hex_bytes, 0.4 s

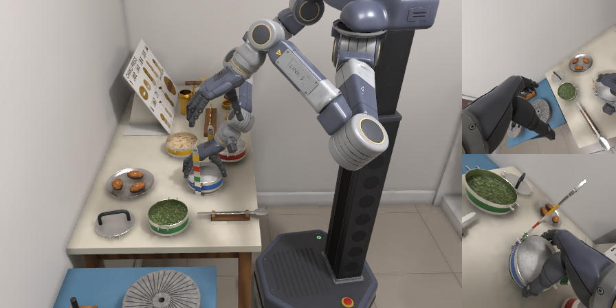R -91 840 1123, -2 100 3, -100 -2 -1, 96, tips 15 -17 121, 22 112 121, 5 112 123, -11 110 121, -28 104 102. L -39 497 900, 0 100 0, 100 0 6, 96, tips 15 12 123, 21 -106 124, 4 -106 125, -13 -107 122, -28 -104 102. Base. Camera 883, 0 56 83, 100 1 0

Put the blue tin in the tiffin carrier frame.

80980381380080080000083866A7E681E95B7C97EA8F47ED7E58C07D4800800800800800800800800800000800800800800800800800800800800800800800800800800800800
